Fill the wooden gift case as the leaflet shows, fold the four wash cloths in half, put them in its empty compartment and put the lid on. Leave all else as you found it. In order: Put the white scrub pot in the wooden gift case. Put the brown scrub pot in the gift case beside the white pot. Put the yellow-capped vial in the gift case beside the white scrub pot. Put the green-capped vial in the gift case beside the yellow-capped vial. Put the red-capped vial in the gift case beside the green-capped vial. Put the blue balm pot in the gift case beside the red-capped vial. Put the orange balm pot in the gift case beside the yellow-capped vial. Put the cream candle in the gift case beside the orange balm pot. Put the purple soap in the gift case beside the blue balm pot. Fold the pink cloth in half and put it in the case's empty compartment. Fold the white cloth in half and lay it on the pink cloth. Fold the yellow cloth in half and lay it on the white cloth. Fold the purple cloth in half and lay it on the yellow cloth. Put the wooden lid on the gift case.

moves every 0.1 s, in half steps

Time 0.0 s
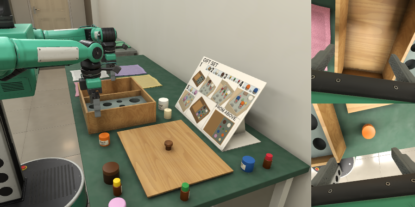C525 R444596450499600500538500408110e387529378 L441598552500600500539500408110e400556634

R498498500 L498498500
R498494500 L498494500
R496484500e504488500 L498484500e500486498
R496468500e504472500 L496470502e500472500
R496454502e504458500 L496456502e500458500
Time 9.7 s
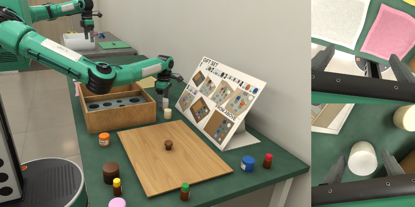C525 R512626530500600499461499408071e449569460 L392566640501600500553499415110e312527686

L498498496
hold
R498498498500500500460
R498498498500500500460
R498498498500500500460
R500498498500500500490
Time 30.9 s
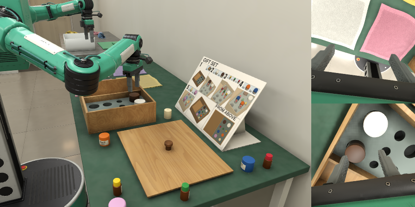C525 R475598511501600500462500408059e443555423 L392566640501600500553499415110e312527686

R498492390
R498498388
R498500390
R498498390
R498498390498500502497
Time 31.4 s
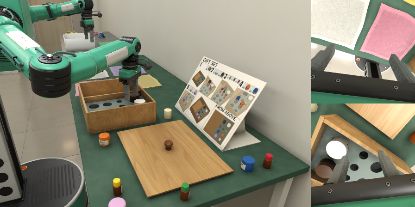C525 R475597482500600500462501408059e429547401 L392566640501600500553499415110e312527686

R498498390
R498500390
R498498388
R498498388
R498498390
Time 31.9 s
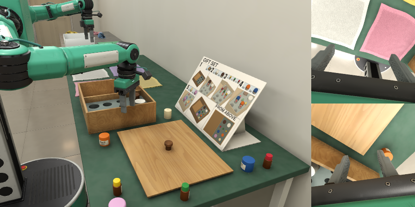C525 R475597456499600500462500408056e412535385 L392566640501600500553499415110e313527686

R496498390500502498497
R496498390
R496496390498500500500
R496496390
R498498390
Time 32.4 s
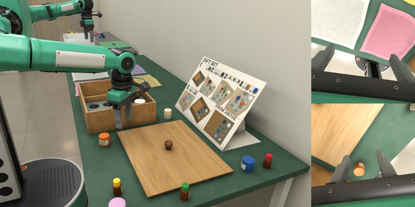C525 R475597425500600500461500408053e398523377 L392566640501600500553499415110e313527686

R498498390
R496498390500500500497
R496498388e469482491
R496504390e477488494
R498518404
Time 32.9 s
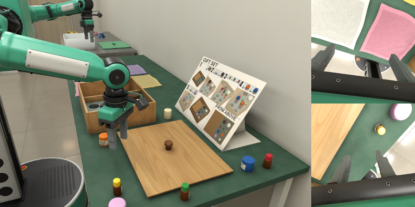C525 R475598397500600501461501408050e389516375 L392566640501600500553499415110e313527686

R495534418498500500500
R495548448
R496554474
R497548490
R498534496
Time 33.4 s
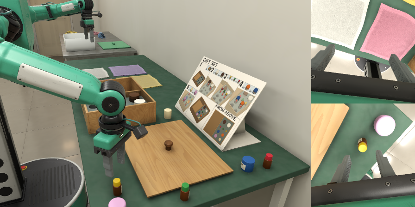C525 R475610384499600500461500408050e391517375 L392566640501600500553499415110e313527686

R498516502
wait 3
R498498500
hold
hold
R496498502
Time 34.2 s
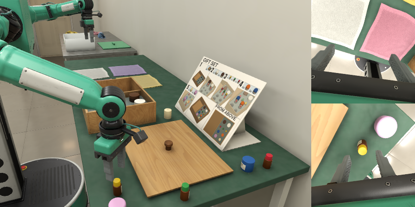C525 R475612384499600500461500408050e391517375 L392566640501600500553499415110e313527686

hold
hold
hold
R498508502500500500496
R500522502500500498492
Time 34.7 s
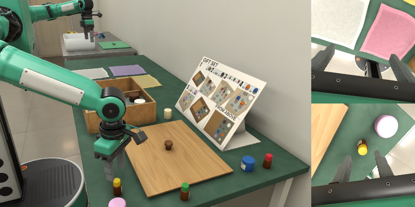C525 R475614385499600500461500408042e392518375 L392566640501600500553499415110e313527686

R500536502
R498542500
R498542500
R498538500
R498528500
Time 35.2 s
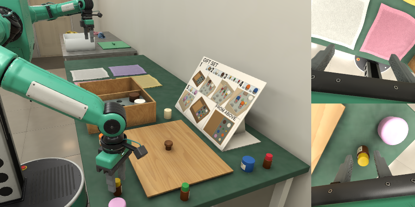C525 R475625384500600500461500408042e395521376 L392566640501600500553499415110e313527686

R498518500
R496508500
hold
hold
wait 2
R498496500500500500460
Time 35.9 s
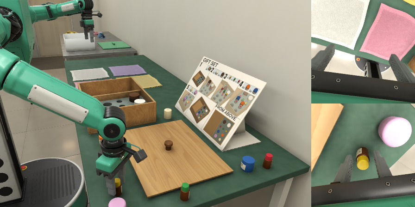C525 R475627384500600500461500408042e396522377 L392566640501600500553499415110e313527686

R498496500500500500460
R498498502500500500463
R498498502
hold
hold
R498478500
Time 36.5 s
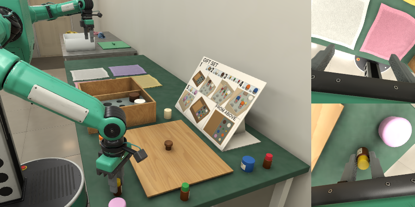C525 R475626384500600500461500408024e396522377 L392566640501600500553499415110e313527686

R498456500
R498430500
R498414502
R498400502
R499394506e471480492
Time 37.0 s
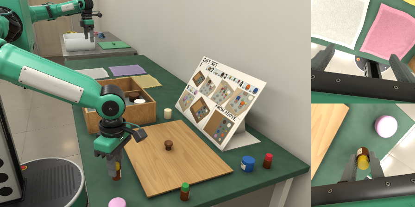C525 R475609385500600500461500408024e390516375 L392566640501600500553500415110e313527686

R498400528
R497414554
R491446583
R491474603
R492494611
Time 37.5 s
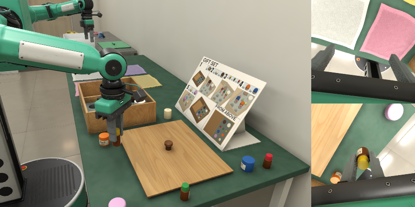C525 R473591400500600499462499408024e387514374 L392566640501600500553499415110e313527686

R492498611
R490500611
R489498609
R490498611
R490498613502500500500
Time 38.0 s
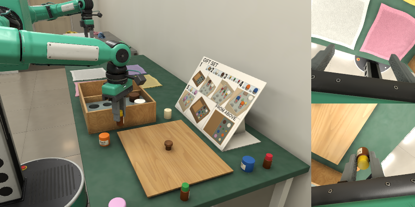C525 R471591429500600499461499408024e396521377 L392566640501600500553499415110e313527686

R490498613
R490498611
R490498611
R490500613e570552544
R490498611
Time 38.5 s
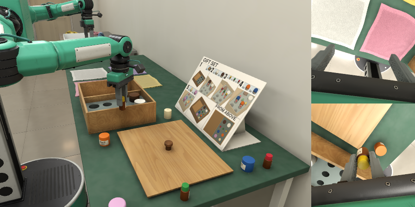C525 R469591458500600499461499408024e412534385 L392566640501600500553499415110e313527686

R490498611
R488500611
R489504607
R490524591
R492546567
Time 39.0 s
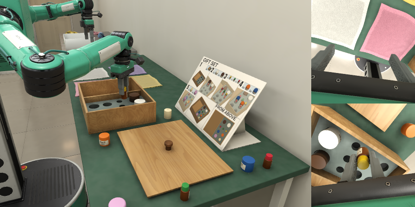C525 R467593485500600499462499408024e429547401 L392566640501600500553499415110e313527686

R493560537
R495562512
R498552500
R498536498
R498518498
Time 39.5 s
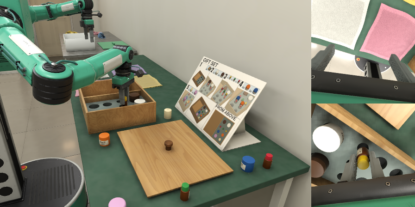C525 R467606490500600499461499408024e430554405 L392566640501600500553499415110e312527686

hold
hold
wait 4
R500498498
hold
hold
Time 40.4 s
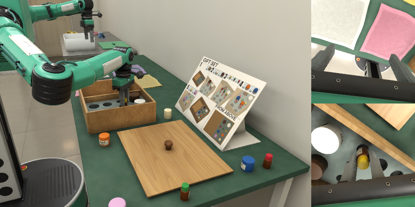C525 R467608490500600500461500408024e430554405 L392566640501600500553499415110e312527686

hold
R498500500
R498502500
R498506500
R500508500
R500508500
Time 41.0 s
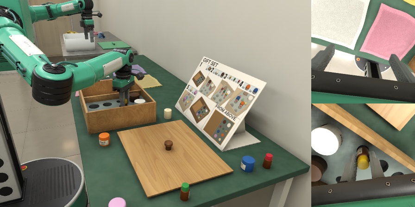C525 R467610490500600499461499408024e430554405 L392566640501600500553499415110e312527686

R498508500
R498508500
R498510498
R498510498
R498510498
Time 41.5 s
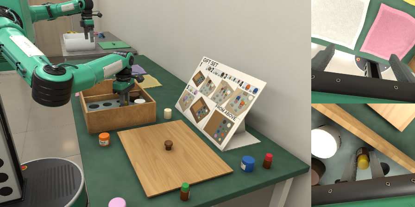C525 R467613490500600500461500408024e430555405 L392566640501600500553499415110e312527686

R498510500
R498510500
R498510500
R498508498
R498506498
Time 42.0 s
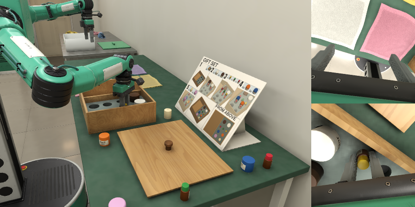C525 R467615490500600500461500408024e429556405 L392566640501600500553499415110e312527686

R498504498
hold
hold
R500498500
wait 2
R498498498
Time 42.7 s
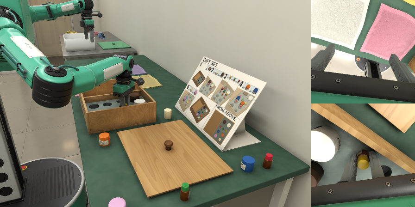C525 R467615490500600500461500408024e430556406 L392566640501600500553499415110e313527686

R498498498500500500510
hold
hold
hold
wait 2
R498482498
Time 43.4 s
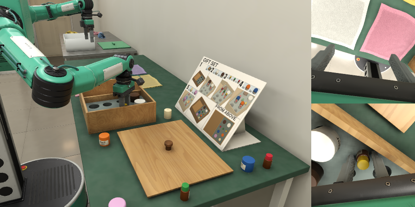C525 R467615490500600499461499408034e430556405 L392566640501600500553499415110e312527686

R498464498
R498440498
R497428490502500500504
R495434460
R492456428500500500504
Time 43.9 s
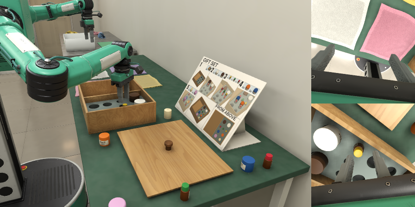C525 R466601485500600500462500408043e428550402 L392566640501600500553499415110e312527686

R492480406
R491500400500500500503
R491508402
R492506408500500500503
R493506422
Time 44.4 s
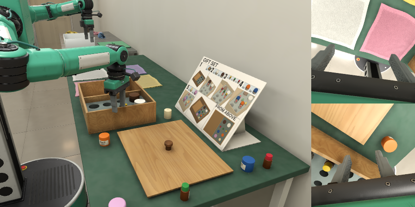C525 R464601461500600500461500408049e413537386 L392566640501600500553499415110e312527686

R494504434
R496504450
R495502464
R496500480
hold
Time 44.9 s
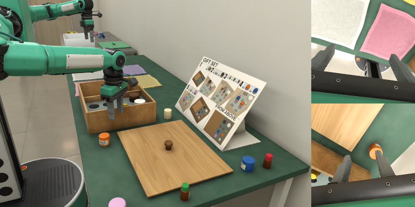C525 R464602451500600501461501408049e405530381 L392566640501600500553499415110e313527686

hold
hold
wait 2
B502495500
B505486500
B508475500
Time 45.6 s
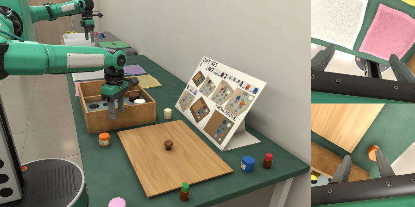C525 R466601449500600500461500408049e407530379 L394566638501600499553499415110e314527684

B512466500
B515457500
B518449500
B520443501
B522439501
